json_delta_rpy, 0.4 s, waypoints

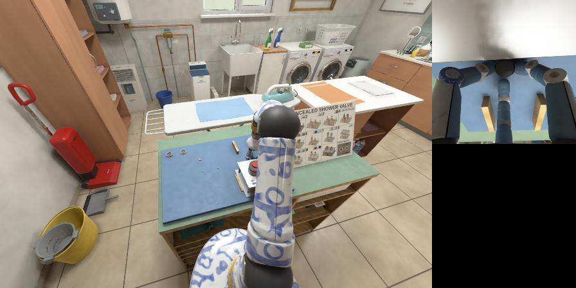R 537 -209 37, 0 -1 -100, 56 83 -1, 24, tips 0 -22 146, 19 13 146, -14 8 144. Base. Camera 20 130 685, 71 -18 -68, -25 -97 0

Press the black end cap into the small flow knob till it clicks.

{"arm": {"position": {"x": 5.1, "y": 1.6, "z": 12.9}, "grip": 0.07, "thumb": {"thumb_x": 0.0, "thumb_y": 5.0, "thumb_z": -1.7}, "index": {"index_x": -4.2, "index_y": -7.0, "index_z": -2.2}, "middle": {"middle_x": -0.2, "middle_y": 0.0, "middle_z": -0.5}}, "base": {"forward": 0.1, "left": 0.0, "turn_left": 0.0}}
